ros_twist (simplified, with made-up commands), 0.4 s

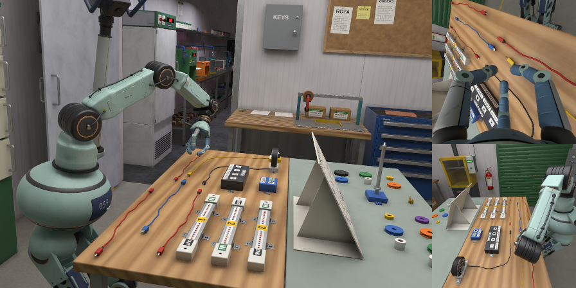R 305 363 98, -4 -74 -67, 4 67 -74, 27, tips 0 -22 147, 19 11 147, -19 11 147. Base. Camera 754 -1245 561, -21 95 -25, 97 23 5

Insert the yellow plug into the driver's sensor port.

twist: {linear: {x: -0.007, y: -0.027, z: -0.107}, angular: {x: 0.02, y: -0.01, z: -0.02}}
gripper: {position: 0.028}
thumb: {thumb_x: 0.000, thumb_y: 0.000, thumb_z: 0.000}
index: {index_x: 0.000, index_y: 0.000, index_z: 0.000}
middle: {middle_x: 0.000, middle_y: 0.000, middle_z: 0.000}
cmd_vel: {linear: {x: 0.000, y: 0.000}, angular: {z: 0.000}}
